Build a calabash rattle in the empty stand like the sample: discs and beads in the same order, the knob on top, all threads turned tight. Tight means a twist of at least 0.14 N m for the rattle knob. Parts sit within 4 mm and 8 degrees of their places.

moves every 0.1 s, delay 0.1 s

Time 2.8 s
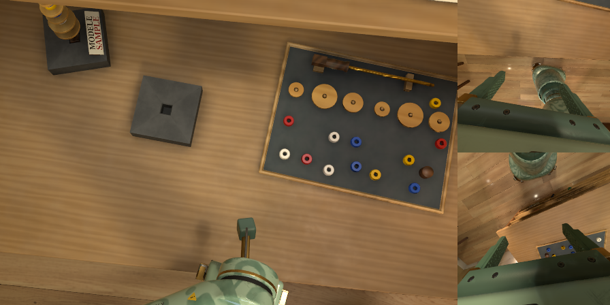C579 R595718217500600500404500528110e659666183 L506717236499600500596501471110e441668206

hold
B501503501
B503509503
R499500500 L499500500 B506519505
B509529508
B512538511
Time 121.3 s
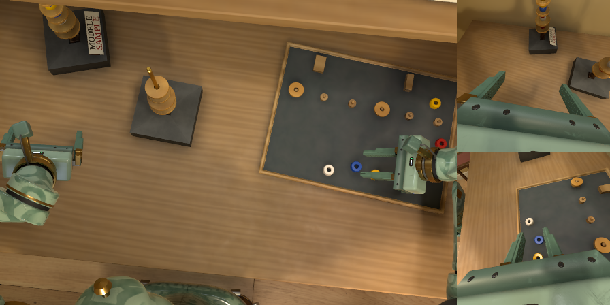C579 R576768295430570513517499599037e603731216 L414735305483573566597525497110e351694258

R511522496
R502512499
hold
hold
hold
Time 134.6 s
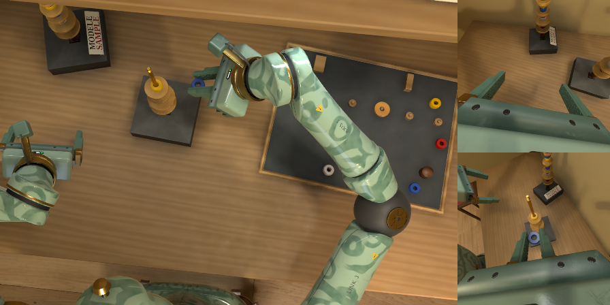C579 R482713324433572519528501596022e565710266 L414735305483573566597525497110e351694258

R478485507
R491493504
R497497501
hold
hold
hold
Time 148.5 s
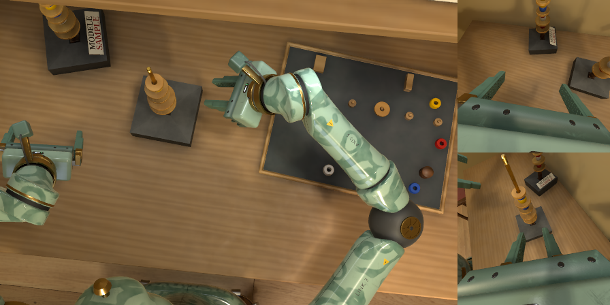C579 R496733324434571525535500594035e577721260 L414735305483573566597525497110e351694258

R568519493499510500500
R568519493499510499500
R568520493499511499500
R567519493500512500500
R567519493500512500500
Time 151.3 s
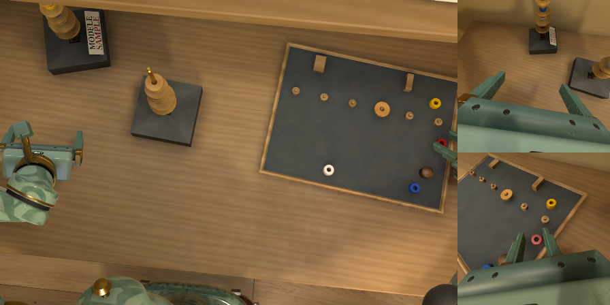C579 R622778312458571557581501558035e601735223 L414735305483573566597525497110e351694258

hold
R501503500
R502507501501500499500
R501508501
R500506500
R499504499
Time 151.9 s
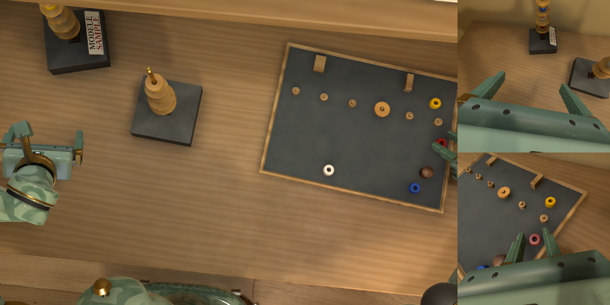C579 R622780312459571558581499558035e600736223 L414735305483573566597525497110e351694258

R500502499500500500483
hold
R500500500
hold
R499498500500500500493
R499486500500500500504
R496472500
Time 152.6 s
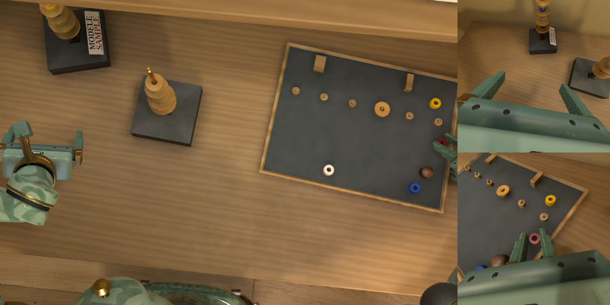C579 R622781312459571558581500558024e600736223 L414735305483573566597525497110e351694258

R482462500
R465459502500498500500
R450463504500495500500e505486484
R439468506500493501500
R435472506500492501500
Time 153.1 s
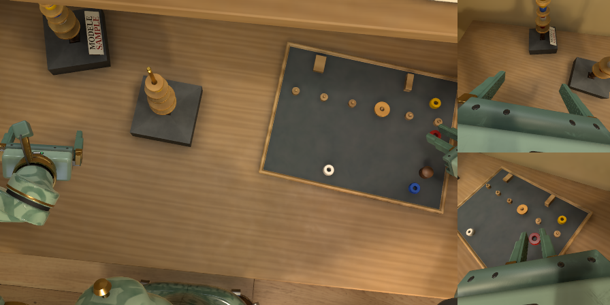C579 R609763314458571556579499561024e603730216 L414735305483573566597525497110e351694258

R434472506500491501500
R434472506500490501500
R433472506500488501500
R434472505500488500500
R435472505500488500500
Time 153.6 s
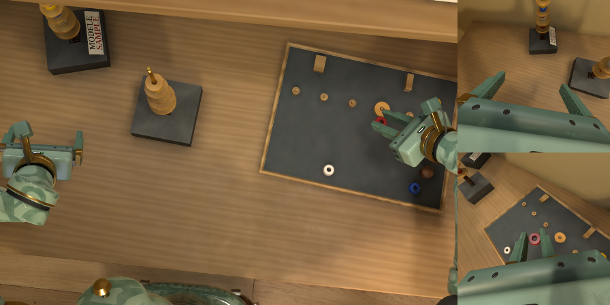C579 R575749317449571548568500573024e602728220 L414735305483573566597525497110e351694258

R435472506500488501500
R435472506500487501500e485490535
R435472506500487500500
R435472505501488500500
R435472505501489501500
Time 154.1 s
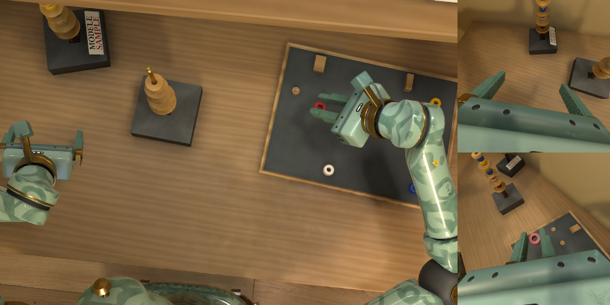C579 R540734320439571535550500587024e595724238 L414735305483573566597525497110e351694258

R435472505500490501500
R435472506500491500500
R435472506500492500500
R436472506501494501500
R437472506501495501500
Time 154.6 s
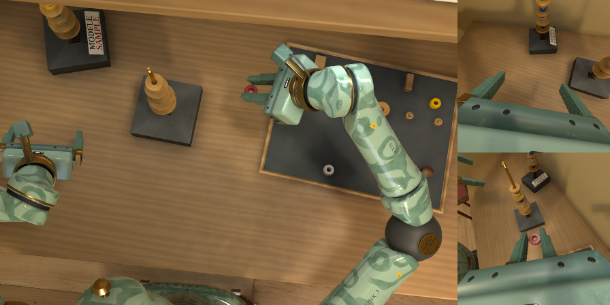C579 R506720324434571523533500594024e578715258 L414735305483573566597525497110e351694258

R440473505
R446476505
R461482503
R476489502
R490494501
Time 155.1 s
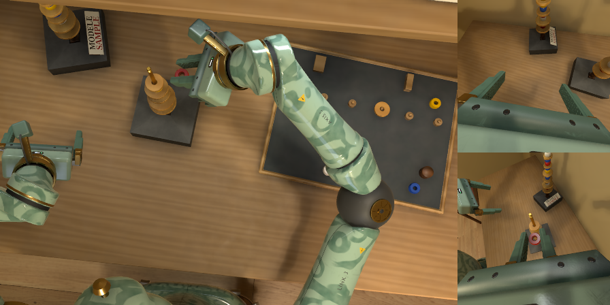C579 R476708326433571520529500596024e556705269 L414735305483573566597525497110e351694258

R497498501
R500499500
hold
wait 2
R501500499
hold
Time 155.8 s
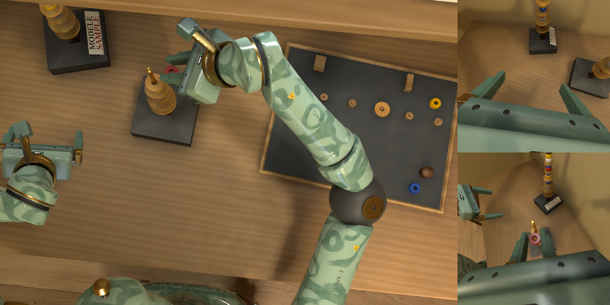C579 R473706327432571521529500596024e554704270 L414735305483573566597525497110e351694258

hold
hold
R492499501
R483499504
R478500506
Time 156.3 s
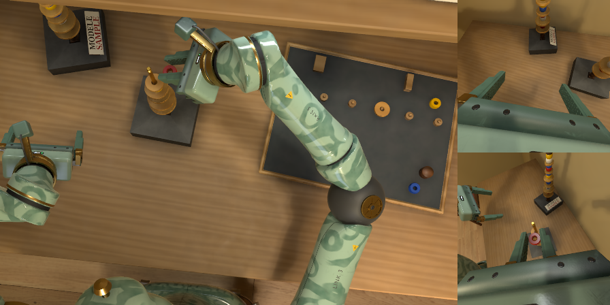C579 R472706327432571521529500596024e553704270 L414735305483573566597525497110e351694258

R478500506
R483499504
R489500502
R495502501
R499505500
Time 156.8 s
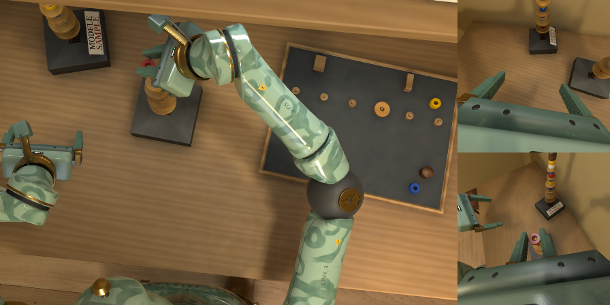C579 R463707330433571521529500596024e544703273 L414735305483573566597525497110e351694258

R500508499
R500511499
R500518499
R501524499
R501527499
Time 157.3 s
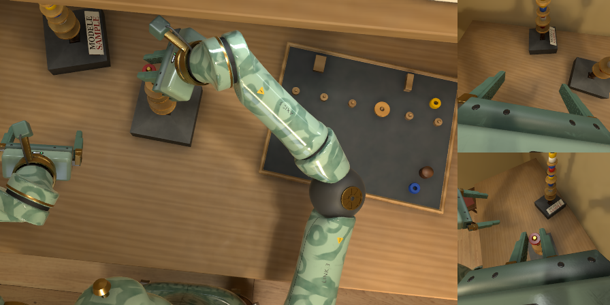C579 R463714330432571521529499596024e546706273 L414735305483573566597525497110e351694258

R500527499
R500522499
R500516499
R500509499
R500504500
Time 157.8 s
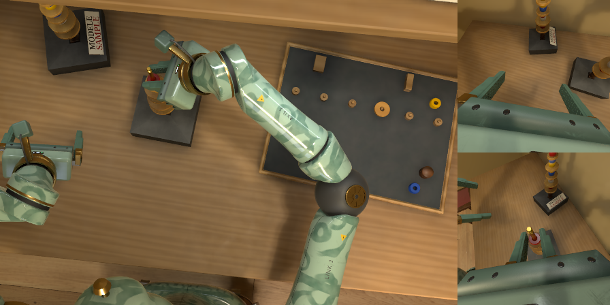C579 R463725330432571521529500596024e550715274 L414735305483573566597525497110e351694258

R500501500
hold
hold
R500500499500500500510
hold
hold
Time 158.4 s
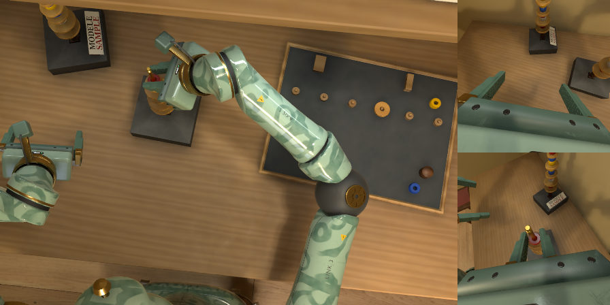C579 R463726330432571521529500596024e550715274 L414735305483573566597525497110e351694258

hold
R501498499
R510496496
R523492492500500500497
R541494487
R556499482
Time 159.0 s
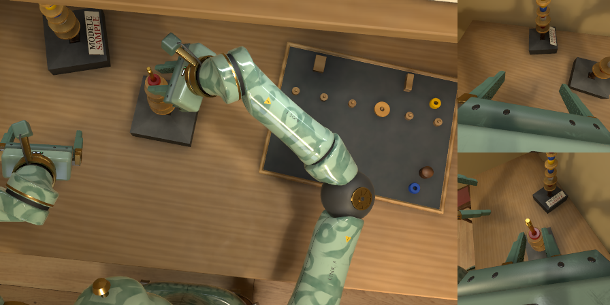C579 R467725329432571521529499596031e554715273 L414735306483573566597525497110e351694258

R565509479
R566517478
R565522478
R565523479
R566523479
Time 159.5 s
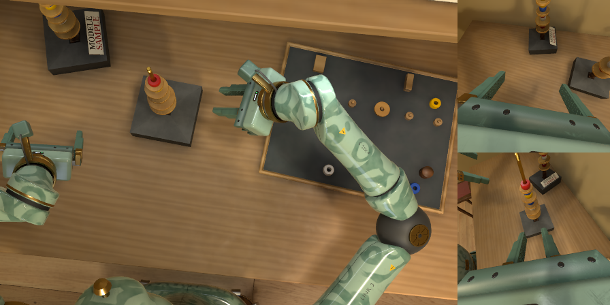C579 R499730319432570522530499596031e580722257 L414735305483573566597525497110e351694258

R566523478
R566523478
R565523478499499499500
R566523479
R566523479
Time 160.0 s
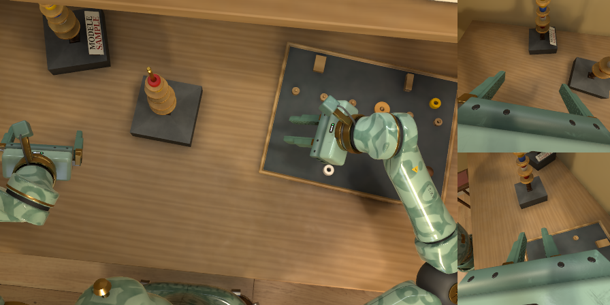C579 R534742307432570521529499596031e597728233 L414735305483573566597525497110e351694258

R566523479
R566523478
R566523479
R566523479
R566524479
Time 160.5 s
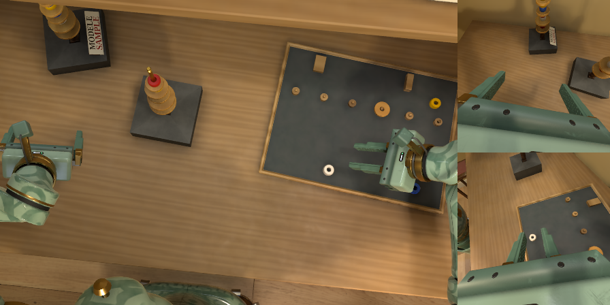C579 R568754297432571521529500596031e603728213 L414735305483573566597525497110e351694258

R566524479
R560527480
R551533483
R534532489
R517527495499500499500
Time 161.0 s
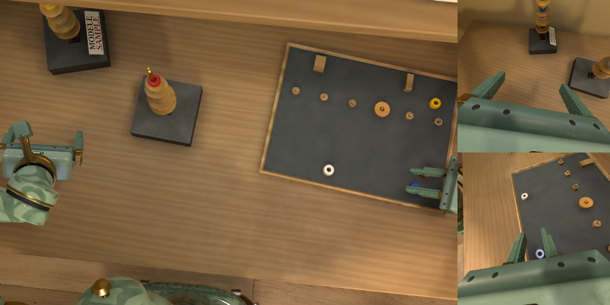C579 R600768286432570521529500596031e604730210 L414735305483573566597525497110e351694258

R505517498
hold
hold
hold
R500505500
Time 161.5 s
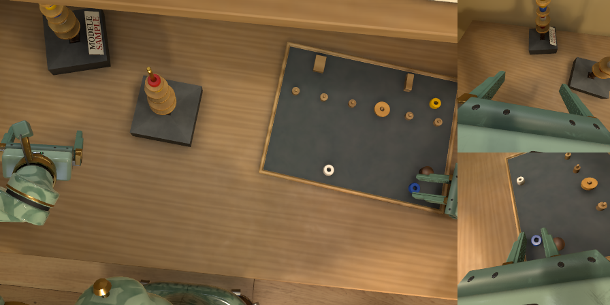C579 R605776285433571520529500596031e603731212 L414735305483573566597525497110e351694258

R500510500
R500511500
R500510500
R500507500
R500503500500501500487
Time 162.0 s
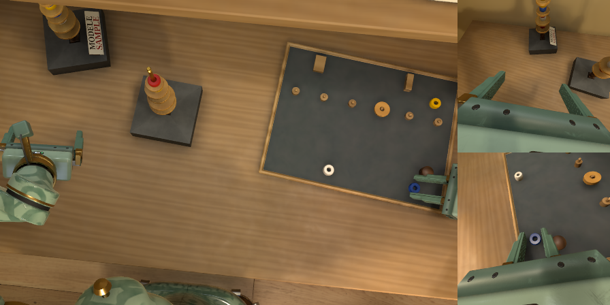C579 R605780285433571520529500596031e603733213 L414735305483573566597525497110e351694258

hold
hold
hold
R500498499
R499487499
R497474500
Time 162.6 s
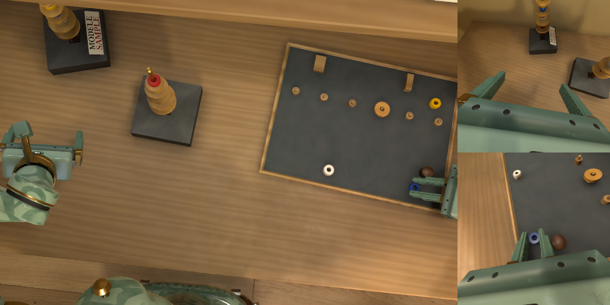C579 R605781285433571521530500595021e603733213 L414735305483573566597525497110e351694258

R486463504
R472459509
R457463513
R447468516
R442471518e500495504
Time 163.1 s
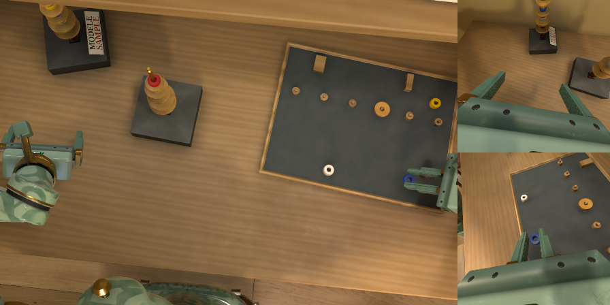C579 R594764289433572521530500595018e604729210 L414735305483573566597525497110e351694258

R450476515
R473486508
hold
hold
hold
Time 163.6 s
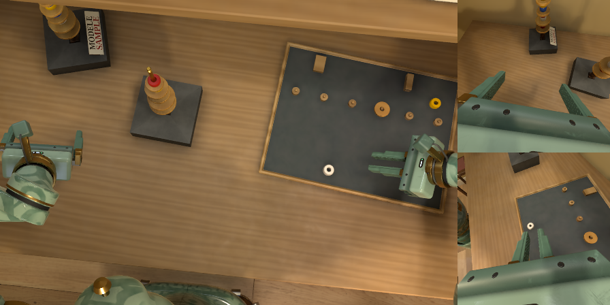C579 R575754295433572521530500595018e604728212 L414735305483573566597525497110e351694258

hold
hold
R512505499500500500519
R526513498
R541522497
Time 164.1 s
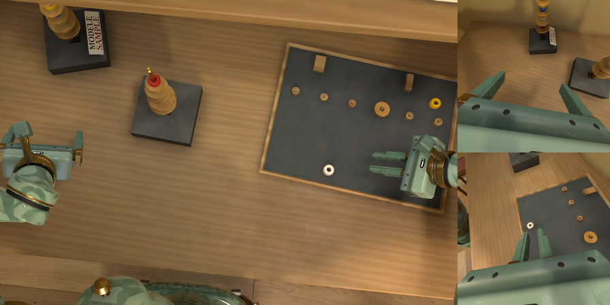C579 R577755295433571521530500595027e604728212 L414735305483573566597525497110e351694258

R548528496
R542531496
R530532497500499500500
R517528499
R508521500
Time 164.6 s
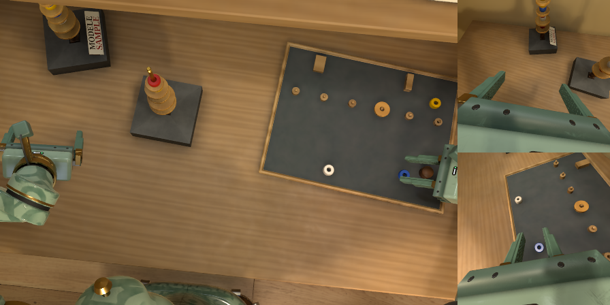C579 R597770293432571520529500596037e603731216 L414735305483573566597525497110e351694258

R503511500
R500503499
hold
hold
R500506499501501500500
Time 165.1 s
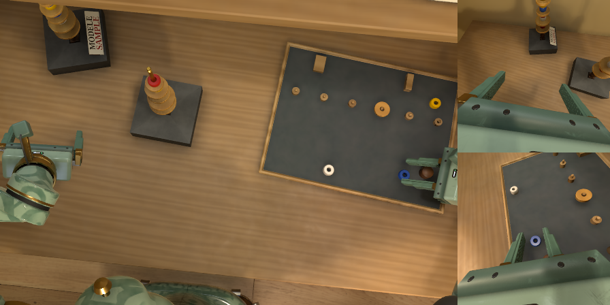C579 R599776293432571520529501596037e602732218 L414735305483573566597525497110e351694258

R500512498
R500515498
R500513499500500499500
R500508500
R500503500500500500481
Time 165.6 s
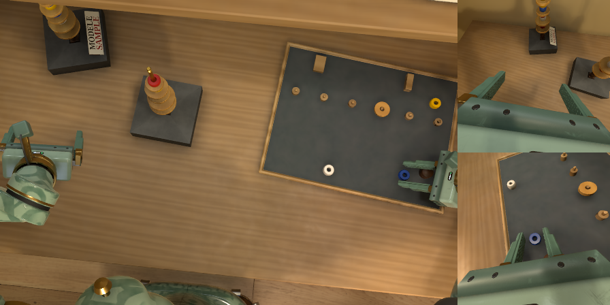C579 R599781293433571521530500596037e602734217 L414735305483573566597525497110e351694258

hold
R499500499
hold
R500498499
R500486500
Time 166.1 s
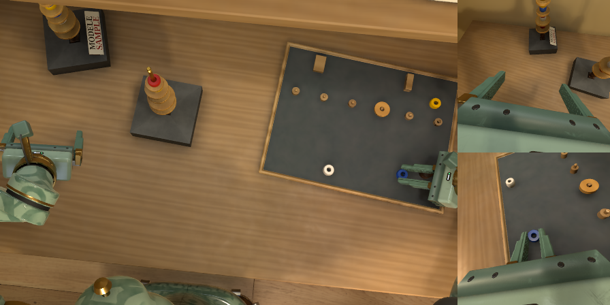C579 R599782293433571521530500595021e602734217 L414735305483573566597525497110e351694258

R496472501
R483462504
R468458508
R453461512
R444466514
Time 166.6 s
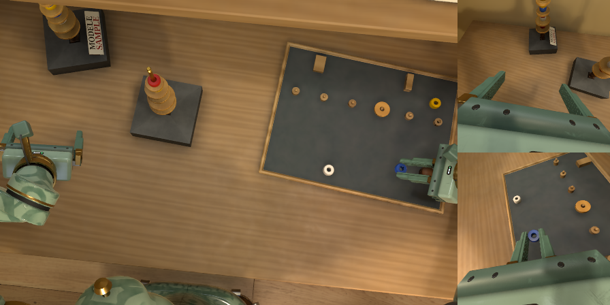C579 R592768295433571521530500595021e603731215 L414735305483573566597525497110e351694258

R440468515
R439469516e497495514
R439469517
R439469516
R439469516
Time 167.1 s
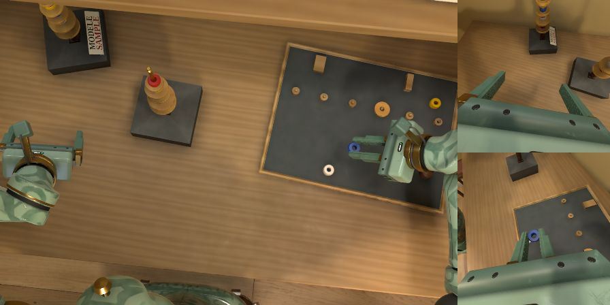C579 R562751303433571521530500596021e602728221 L414735305483573566597525497110e351694258

R439469516
R439469516
R439469516
R439469516
R440469516
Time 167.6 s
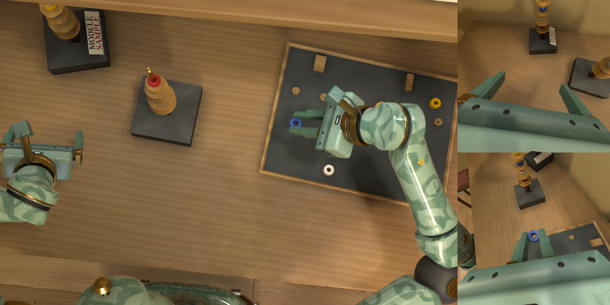C579 R529735312433571521529500596021e594725240 L414735305483573566597525497110e351694258

R440469516
R440470516
R440470516
R441470516
R444471515
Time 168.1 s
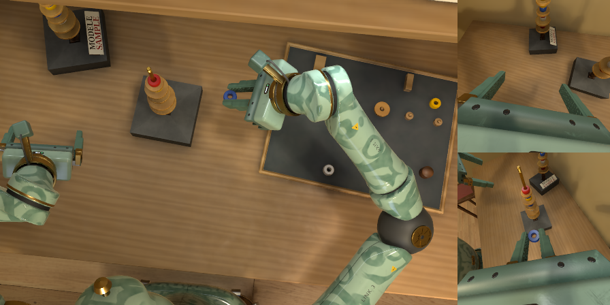C579 R497719321433571520529500596021e575716261 L414735305483573566597525497110e351694258

R450474513
R463481510
R478488506
R491494503501500501500
hold
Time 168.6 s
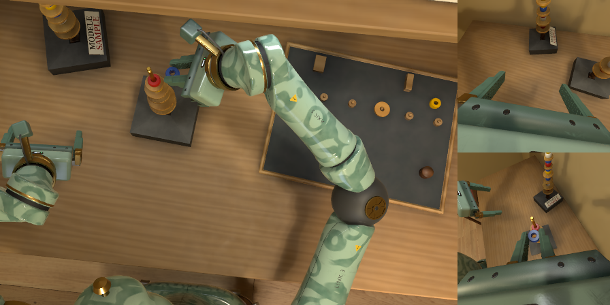C579 R474708327433571521529500596021e555706270 L414735305483573566597525497110e351694258

hold
hold
R493499502
R485499504
R480500505
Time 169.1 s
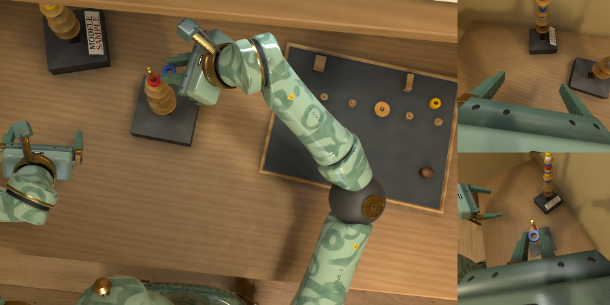C579 R473707327432571521529500596021e553706271 L414735305483573566597525497110e351694258

R480500505
R485500504
R491501502
R496503501
R499505500
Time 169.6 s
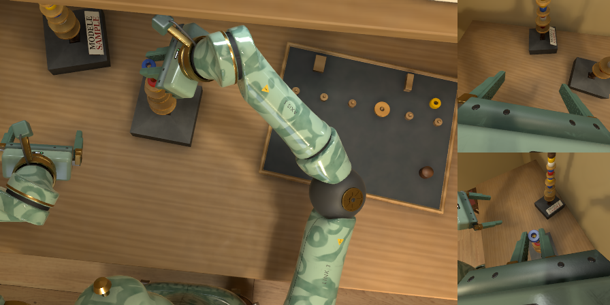C579 R464708330433571521529500596021e546704273 L414735305483573566597525497110e351694258

R500507499
R500510499
R500515499
R500519499
R501522499
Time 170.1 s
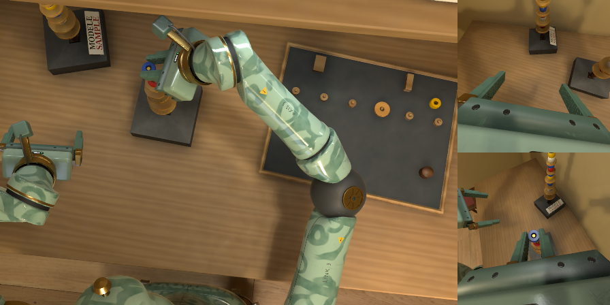C579 R464713330433571521529499596021e547708274 L414735305483573566597525497110e351694258

R501522500
R500518499
R499512499
R500507499
hold
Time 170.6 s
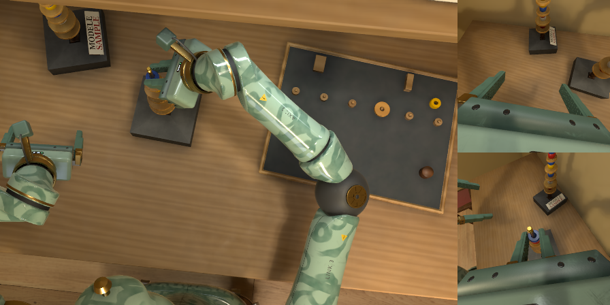C579 R464723330433571521529500596021e550714274 L414735306483573566597525497110e351694258

R500501499
R500500499
hold
hold
R500500500500500500526
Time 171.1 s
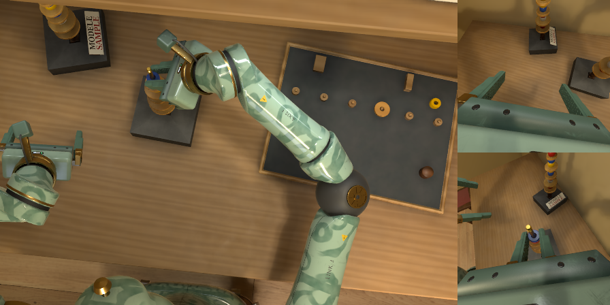C579 R464724330432571521529499596021e550715274 L414735305483573566597525497110e351694258

hold
hold
hold
R502498498
R512495495
R526493492
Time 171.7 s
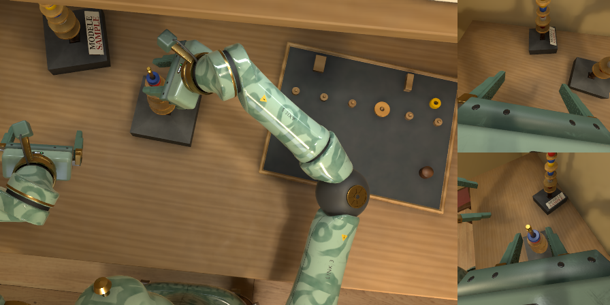C579 R464724330433571521529500596047e551715274 L414735305483573566597525497110e351694258

R545496491
R558503491500501500500
R565514496499502500500
R565523500499503500500
R564527503499504499500
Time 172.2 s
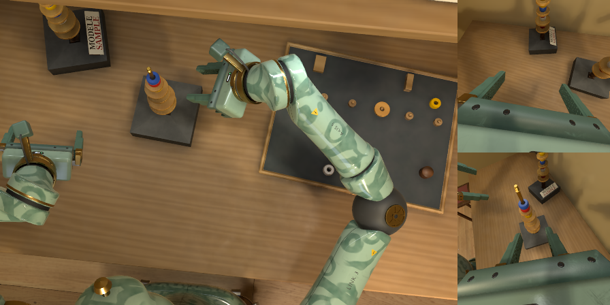C579 R488725327433570522531499595047e569718266 L414735305483573566597525497110e351694258

R564528503500505499500
R564528503500505500500
R564527503500505500500
R564527503499506500500
R564527503499506499500
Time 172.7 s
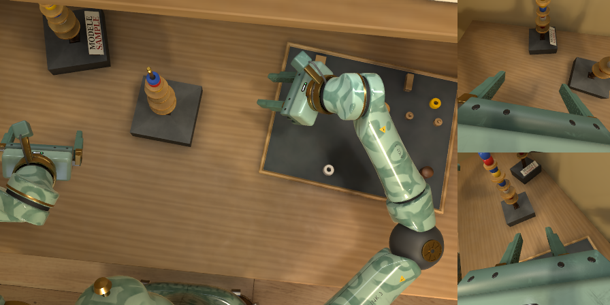C579 R522740328435570528539500592047e586727251 L414735305483573566597525497110e351694258

R564527503500506499500
R564528504500505499500
R564528504500505500500
R563527503500505500500
R563527503500505499500
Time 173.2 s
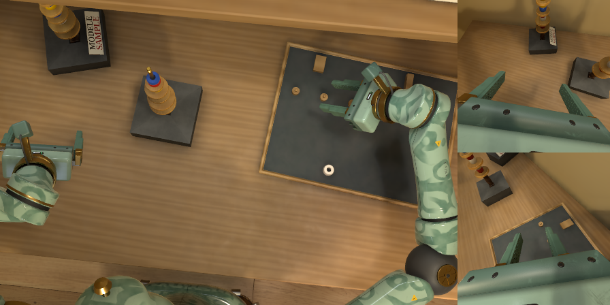C579 R556755330438571534548500588047e593731241 L414735305483573566597525497110e351694258

R562527503
R554532503500502500500
R542536502
R524531501500501499500
R509522501
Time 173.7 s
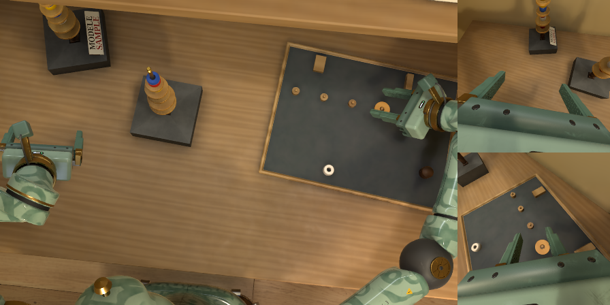C579 R586771332439570537552500585047e591734244 L414735305483573566597525497110e351694258

R502511501
hold
hold
hold
hold
hold
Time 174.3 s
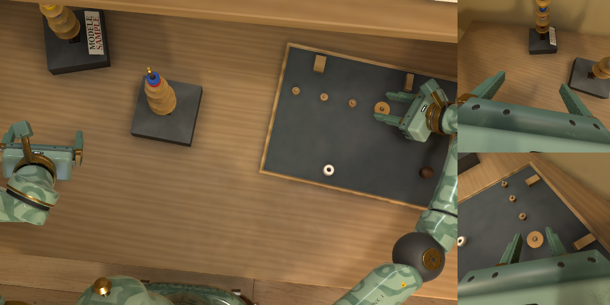C579 R589777332440571537553500585047e589736246 L414735305483573566597525497110e351694258

R499499500
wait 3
R499504499
R499508499
R500510499
R500508499
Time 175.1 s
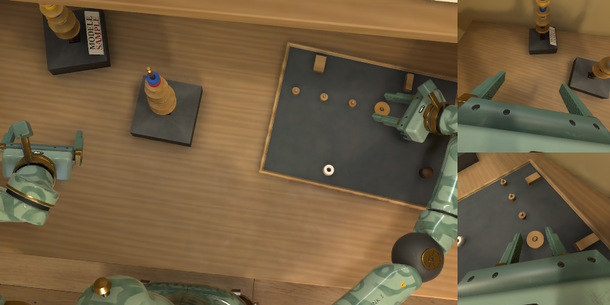C579 R588780332440571537553500585047e589737246 L414735305483573566597525497110e351694258

R499505499
R499502500500500500482
R500500500
hold
hold
